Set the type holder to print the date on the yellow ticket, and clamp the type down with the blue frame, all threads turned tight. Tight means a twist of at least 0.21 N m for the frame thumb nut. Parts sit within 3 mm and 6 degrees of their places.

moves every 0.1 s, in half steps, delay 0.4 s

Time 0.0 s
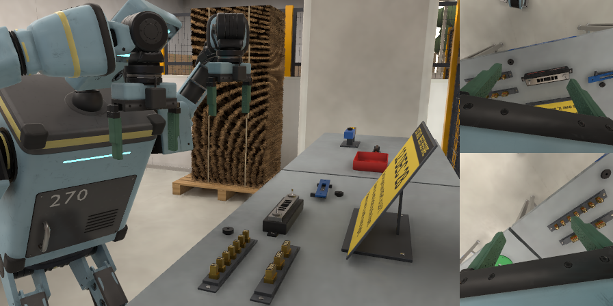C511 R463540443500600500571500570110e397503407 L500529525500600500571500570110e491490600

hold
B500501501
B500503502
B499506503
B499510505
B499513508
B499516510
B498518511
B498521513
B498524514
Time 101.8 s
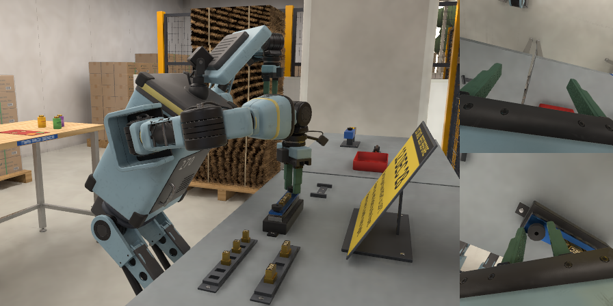C511 R545584536500600500548500412036e486533486 L540529664500600500534500594110e499490727

R499502498498388501500
R500500500498388501500e502504501
R501500502500390500500
R500498500500390500500
R499500498501390502500
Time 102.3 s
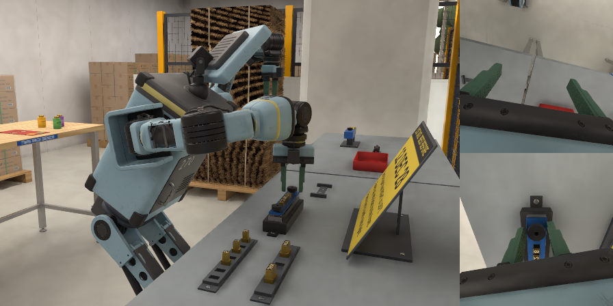C511 R545584536500600500600500497036e487535485 L540529664500600500534500594110e499490727

R500502500499390502500e502504501
R501500502498394501500
R500500500500412500500
R500502500500436500500
R500500500500466500500
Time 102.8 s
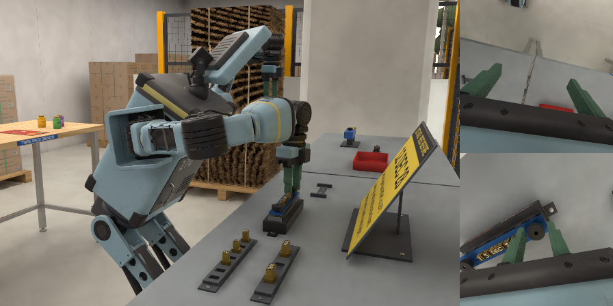C511 R545584536500600500561500579036e487538485 L540529664500600500534500594110e499490727

R500498500
R500500500500498500500
R500500500500500500479
hold
hold
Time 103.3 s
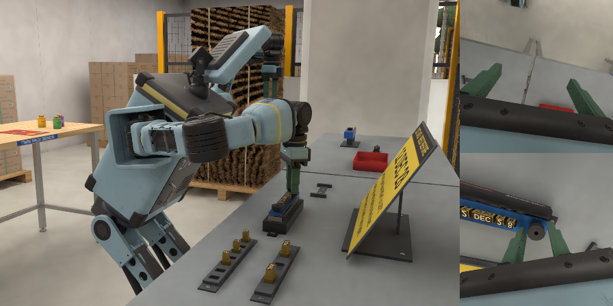C511 R545585536500600500485500599036e487539485 L540529664500600500534500594110e499490727

hold
R500500500500508500500
R500500500500546500500
R500500500500588500500e500488500
R500500500500608500500
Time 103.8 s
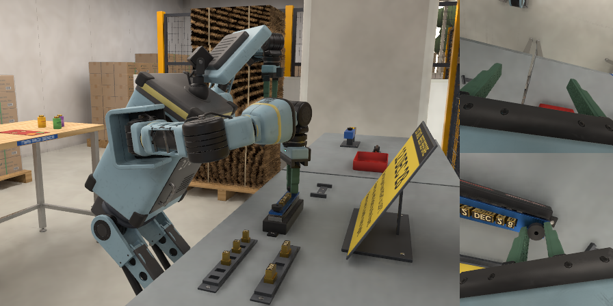C511 R545584536500600500484500599026e487539485 L540529664500600500534500594110e499490727

R500500500500610500500
R500500500499610498500
R500500500499610498500e496488499
R500500500502610499500
R501500502502610499500
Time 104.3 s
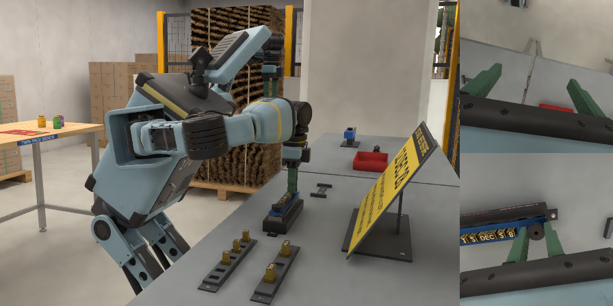C511 R545584536500600500538500592026e487538485 L540529664500600500534500594110e499490727

R501500502499612498500
R501500502499612498500e499484502
R501500502501610498500
R501500502501610498500
R501500502499610498500
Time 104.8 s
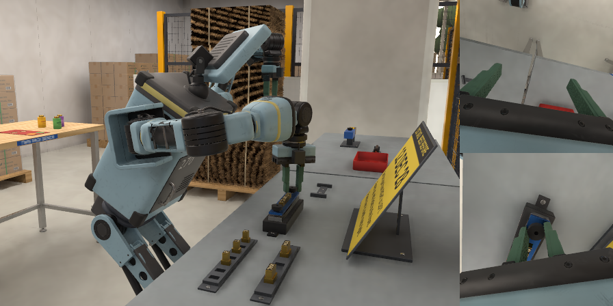C511 R545585536499600500599501514026e487536486 L540529664500600500534500594110e499489727

R502500501499610498500e499486502
R502500501499610498500
R502500501499612498500
R502500499499612498500
R502500499499610498500e499488502
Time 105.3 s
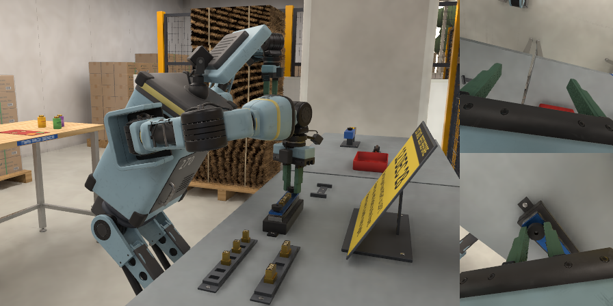C511 R545585536499600500561500421026e487533486 L540529664500600500534500594110e499489727

R502500499499610498500
R502500499499610498500
R502500499499610498500e497482503
R502500499499610498500
R502500499499610498500
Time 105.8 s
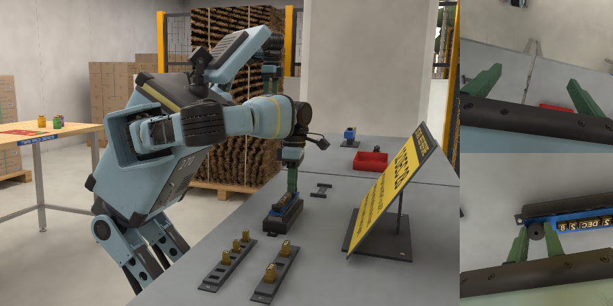C511 R545585536499600500472500404026e486530486 L540529664500600500534500594110e499490727

R502500499500606500500
R500500500500576500500
R500500500499542498500
R500500500500520500500
hold
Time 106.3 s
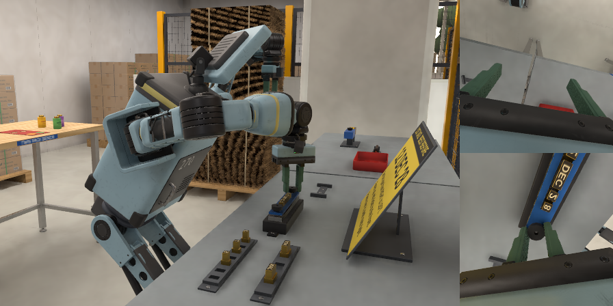C511 R545585536500600500401500486026e486527487 L540529664500600500534500594110e499490727

hold
R500500500499500498510
hold
hold
hold
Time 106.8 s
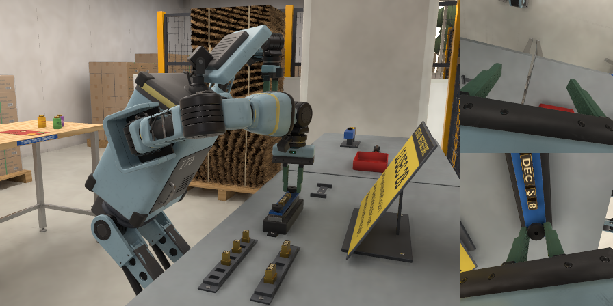C511 R545585536500600500403500526026e486526487 L540529664500600500534500594110e499490727

R500500500501492502500
R500500500501452502500e501496502
R500500500500412500500
R500500500500394500500
R500500500500390500500
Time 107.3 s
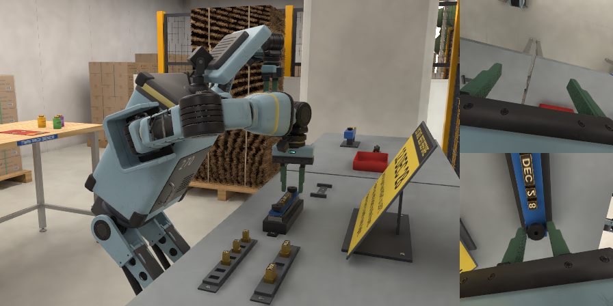C511 R545585536500600500403501526036e485526487 L540529664500600500534500594110e499490727

R500500500500388500500
R500500500498390501500e502506499
R500500500498390501500
R502500499500390500500
R500500500500390500500
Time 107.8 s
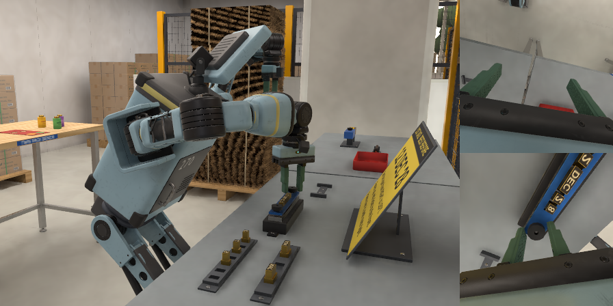C511 R545585536500600500408500461036e486528486 L540529664500600500534500594110e499490727

R500500500500390500500
R500500500500388500500e499506498
R500502500500388500500
R500500500500390500500
R500500500498390501500
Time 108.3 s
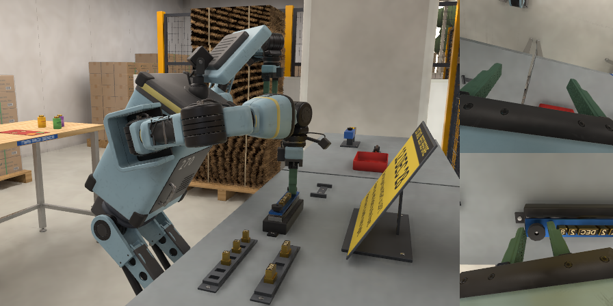C511 R545585536500600500498500400036e486532486 L540529664500600500534500594110e499490727

R500500500498390501500e502502501
R500502500501390502500
R500500500501390502500
R499500498500390500500
R500500500500388500500
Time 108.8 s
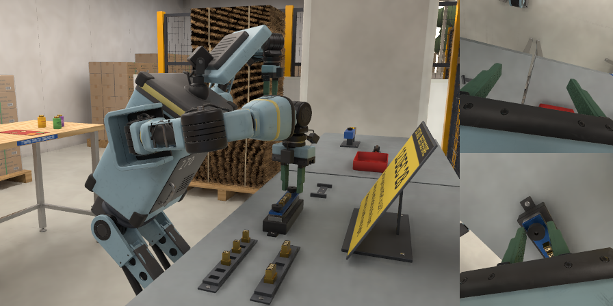C511 R545585536500600500580500439036e487534486 L540529664500600500534500594110e499490727

R500500500500390500500e500506500
R500500500498390501500
R500500500498390501500
R500500500500388500500e502502499
R500500500500394500500
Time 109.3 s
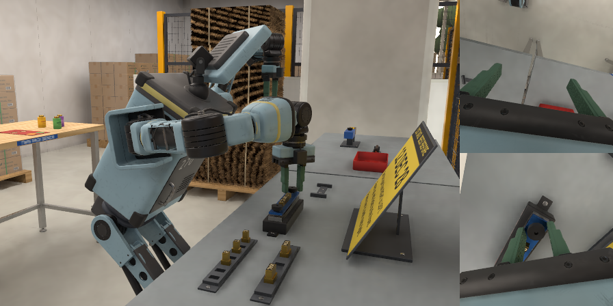C511 R545585536500600500588500548036e487537485 L540529664500600500534500594110e499490727

R500500500500412500500
R500500500498436501500
R500500500498466501500
hold
hold
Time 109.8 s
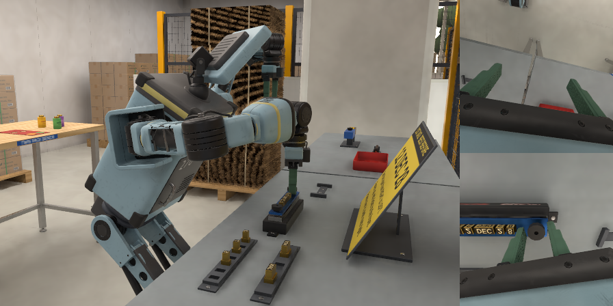C511 R545585536500600500504500600036e487538485 L540529664500600500534500594110e499490727

R500500500500500500479
hold
hold
hold
R500500500500508500500
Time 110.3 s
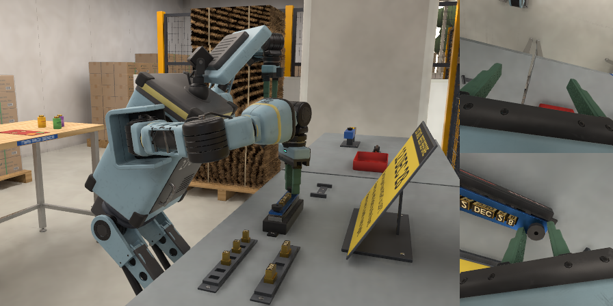C511 R545585536500600500474500596036e488539485 L540529664500600500534500594110e499490727

R500500500500548500500
R500500500502588499500e498490499
R500500500502606499500
R500500500502610499500
R500500500502612499500
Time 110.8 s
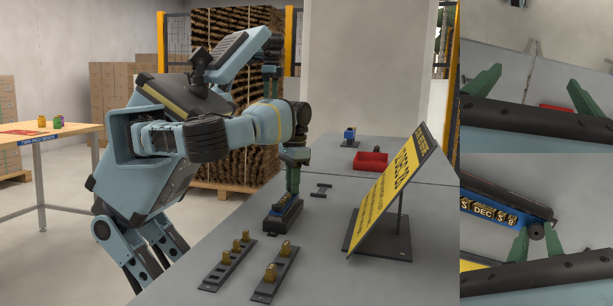C511 R545585536500600500476501597026e488539485 L540529664500600500534500594110e499490727

R500500500502610499500e496490499
R500500500501610498500
R500500500501610498500
R501500502501610498500
R501500502501612498500e499486502
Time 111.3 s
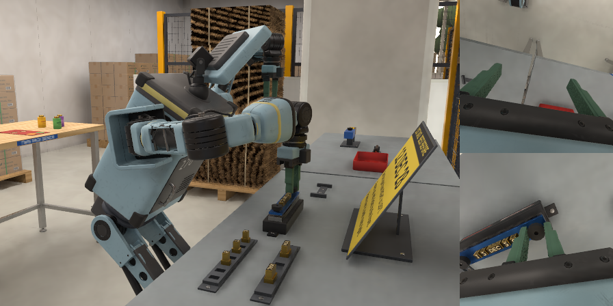C511 R545585536500600500565501576026e487538485 L540529664500600500534500594110e499490727

R501500502501610498500
R500500500499610498500
R500500500499610498500
R501500502499610498500
R502500501499610498500e499484502
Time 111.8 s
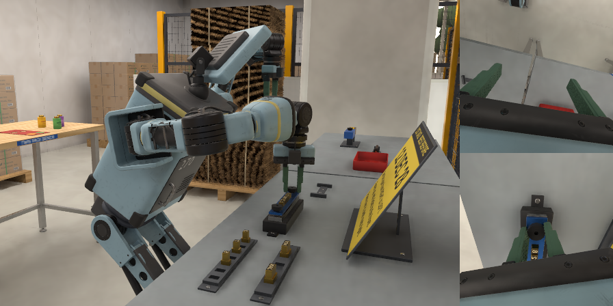C511 R545585536499600500598501482026e487535486 L540529664500600500534500594110e499490727

R502500501499610498500
R502500499499612498500
R502500499499612498500
R502500499499610498500e499488502
R502500499499610498500
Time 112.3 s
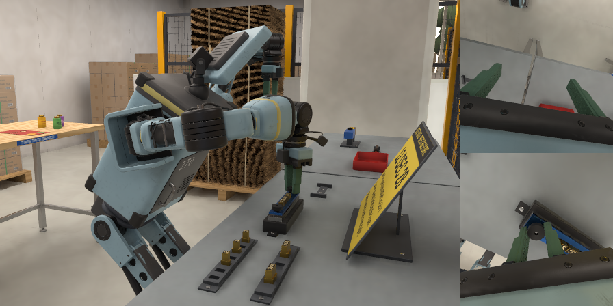C511 R545585536499600500535500406026e486532486 L540529664500600500534500594110e499490727

R502500499499610498500
R502500499499612498500e499484504
R502500499499610498500
R502500499499606498500
R500500500500588500500
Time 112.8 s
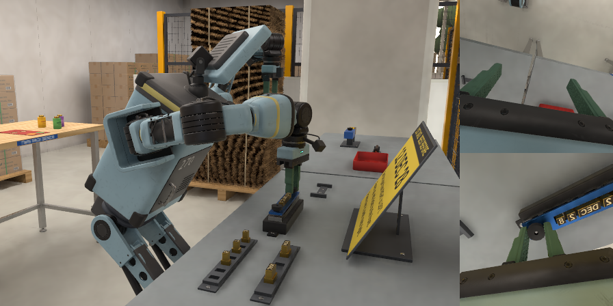C511 R545585536500600500436500423026e486530486 L540529664500600500534500594110e499490727

R500500500499562498500e499490502
R500500500499532498500
R500500500500510500500
hold
hold
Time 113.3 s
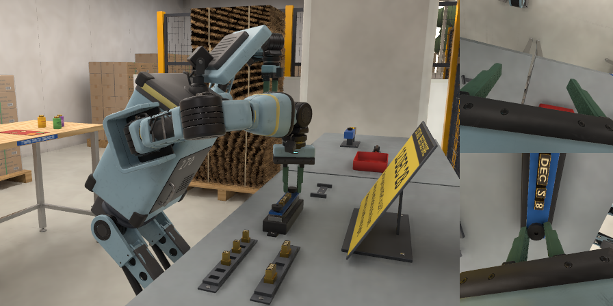C511 R545585536500600500401500510026e486527487 L540529664500600500534500594110e499490727

R500500500500500500510
hold
hold
hold
R500500500500476500500
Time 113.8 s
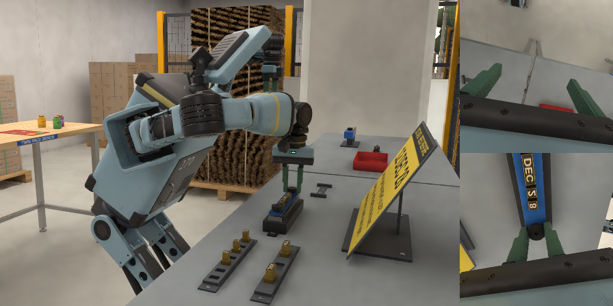C511 R545585536500600500403500524026e485526487 L540529664500600500534500594110e499490727

R500500500500432500500
R500500500500400500500e502506499
R500500500500390500500
R500500500500388500500
R500500500500390500500
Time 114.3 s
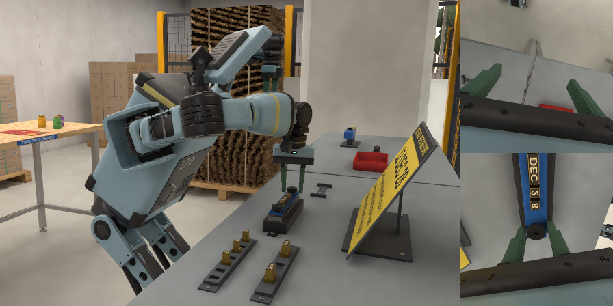C511 R545585536500600500401500510036e486526487 L540529664500600500534500594110e499490727

R500500500500390500500
R500500500500390500500e499506498
R500502500498390501500
R500500500498390501500
R500500500500388500500
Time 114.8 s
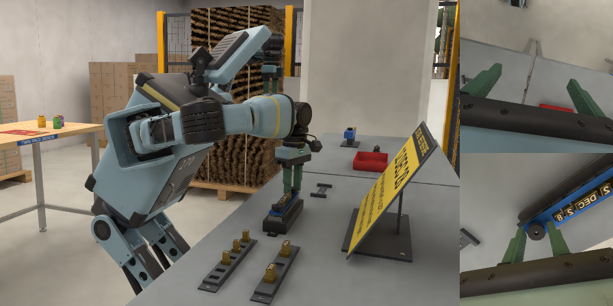C511 R545585536500600500432500426036e486530486 L540529664500600500534500594110e499490727

R502500499500388500500e502508499
R500500500500390500500
R500500500500390500500
R500500500500390500500
R500500500498390501500e502502501
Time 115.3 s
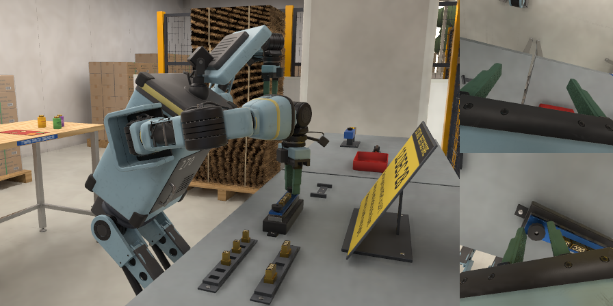C511 R545585536500600500540500408036e486533486 L540529664500600500534500594110e499490727

R500500500498390501500
R500500500501390502500
R500500500501390502500
R500500500500390500500e499508498
R500500500500390500500
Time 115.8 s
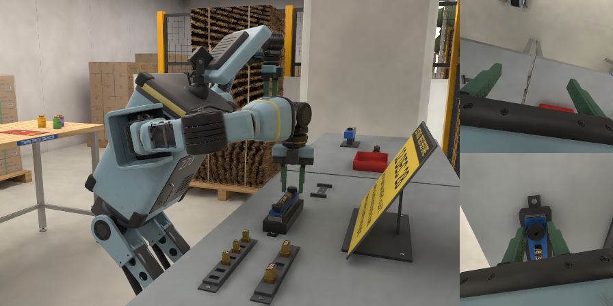C511 R545585536500600500599500488036e487535486 L540529664500600500534500594110e499490727

R500500500498390501500
R500500500498390501500e502502499
R500500500500388500500
R500500500500402500500
R500500500500424500500
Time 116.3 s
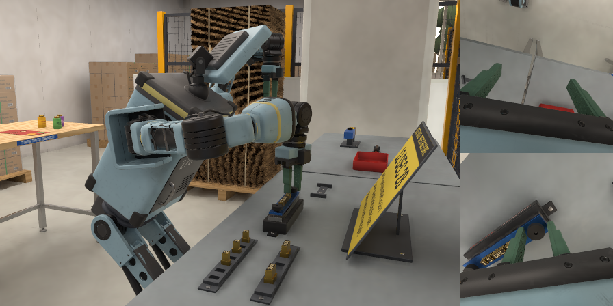C511 R545585536500600500560500580036e487538485 L540529664500600500534500594110e499490727

R500500500498450501500
R500500500498478501500
hold
hold
R500500500500502500479
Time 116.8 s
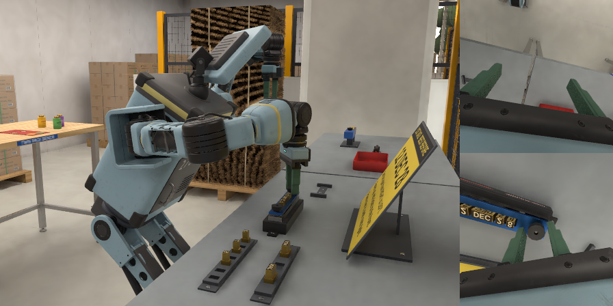C511 R545585536500600500478500597036e487539485 L540529664500600500534500594110e499490727

hold
hold
hold
R500500500502524499500
R500500500502568499500e495492497
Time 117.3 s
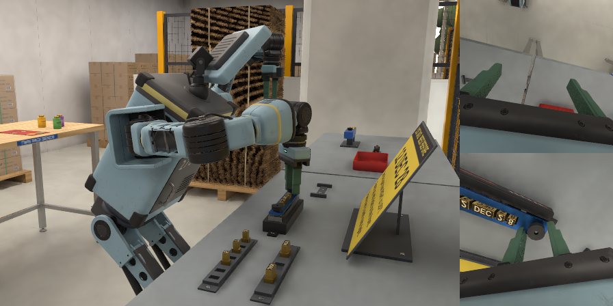C511 R545585536500600500473501596029e488540485 L540529664500600500534500594110e499490727

R500500500500600500500
R500500500500610500500
R500500500502610499500e500494500
R500500500502610499500
R500500500501610498500e496492499
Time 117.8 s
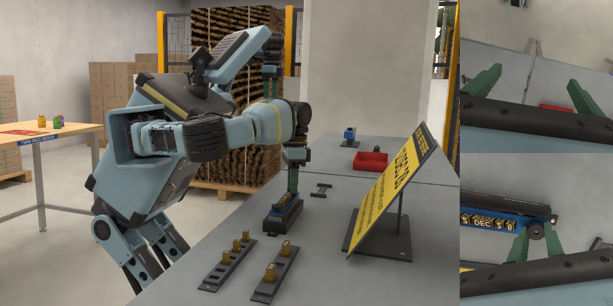C511 R545585536500600500507500600026e487539485 L540529664500600500534500594110e499490727

R501500502501612498500
R501500502501610498500e498490501
R501500502501610498500
R501500502501610498500
R501500502501610498500e498492501
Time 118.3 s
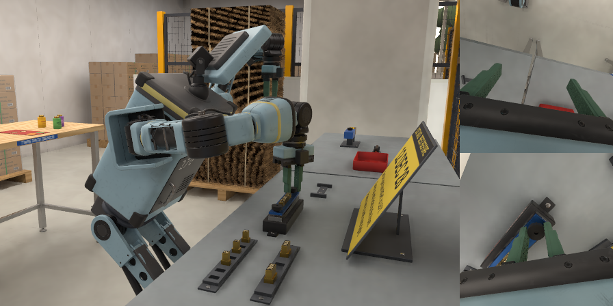C511 R545585536500600500584501554026e487537486 L540529664500600500534500594110e499490727

R501500502501612498500
R501500502499612498500e496490499
R502500501499610498500
R502500501499610498500e499486502
R502500501499610498500
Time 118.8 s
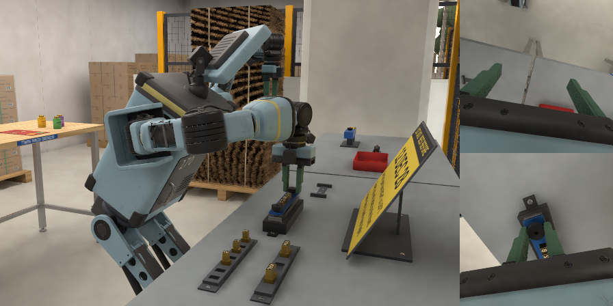C511 R545585536499600500583501445026e487535486 L540529664500600500534500594110e499489727

R502500501499610498500
R502500499499610498500
R502500499499612498500e496486501
R502500499499612498500
R502500499499610498500
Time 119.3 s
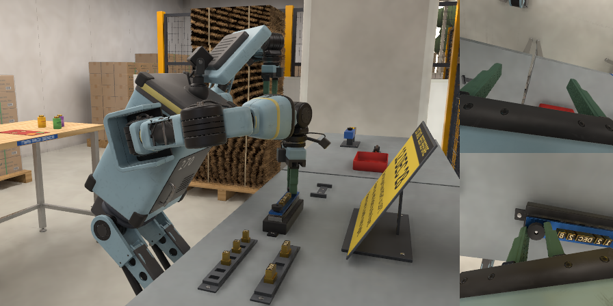C511 R545585536499600500494500400026e486532486 L540529664500600500534500594110e499490727

R502500499499610498500e497482503
R502500499499610498500
R502500499499598498500
R502500499499578498500
R500500500499550498500
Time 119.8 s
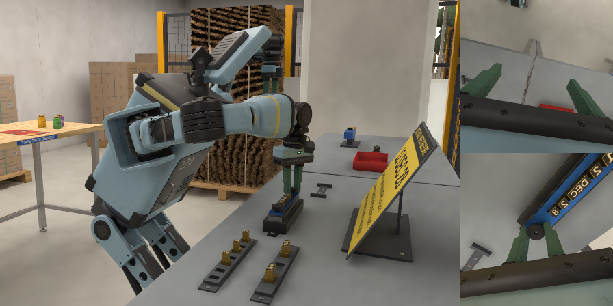C511 R545585536500600500411500455026e486529486 L540529664500600500534500594110e499490727

R500500500499522498500
hold
hold
R500500500500500500510
hold
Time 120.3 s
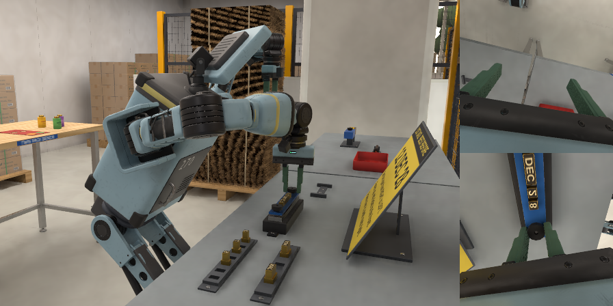C511 R545585536500600500403500523026e486526487 L540529664500600500534500594110e499490727

R500500500499500498500
hold
R500500500500492500500
R500500500500454500500
R500500500500412500500e502506499
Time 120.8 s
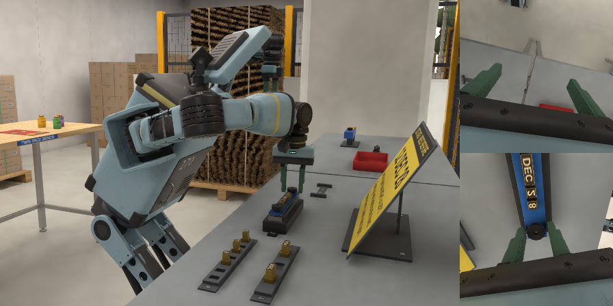C511 R545585536499600500403499525036e486526487 L540529664500600500534500594110e499490727

R500500500500392500500
R500500500500390500500
R500502500498390501500
R499502498498390501500e504508501
R500500500500390500500
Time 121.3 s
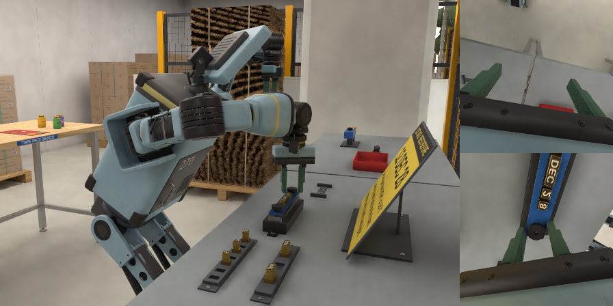C511 R545585536500600500402500481036e485527487 L540529664500600500534500594110e499490727

R500500500500390500500
R500500500500388500500
R502498499500390500500e502508499
R500500500498390501500
R500500500498390501500
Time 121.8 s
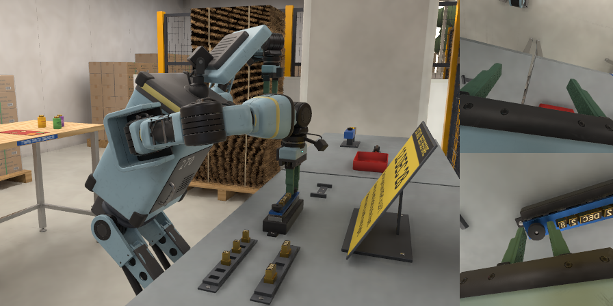C511 R545585536500600500467500406036e486530486 L540529664500600500534500594110e499490727

R500500500501390502500e499506498
R500500500500390500500
R500500500500390500500
R500502500500390500500
R500500500498388501500e502504501
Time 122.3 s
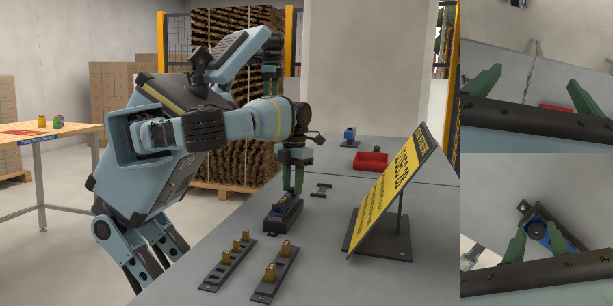C511 R545585536500600500557500418036e487534486 L540529664500600500534500594110e499490727

R500500500498388501500
R500500500501390502500
R500500500501390502500
R500500500500390500500e500504500
R500500500500390500500
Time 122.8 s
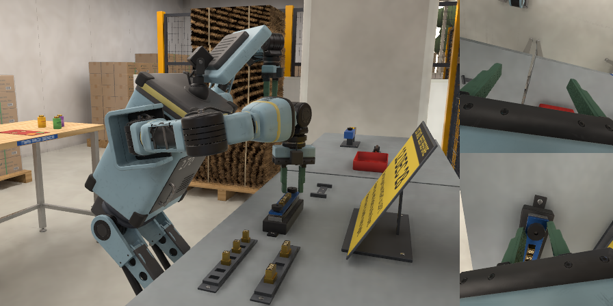C511 R545585536500600500598500519036e487536485 L540529664500600500534500594110e499490727

R500500500498390501500
R500502500498394501500
R500500500500412500500e502502501
R500500500500436500500
R500500500500466500500
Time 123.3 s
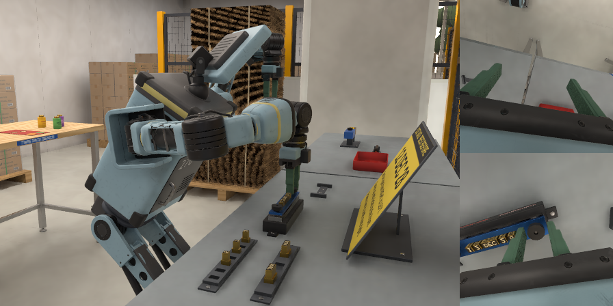C511 R545585536500600500533500594036e487538485 L540529664500600500534500594110e499490727

R500500500500488500500
hold
R500500500500500500479
hold
hold
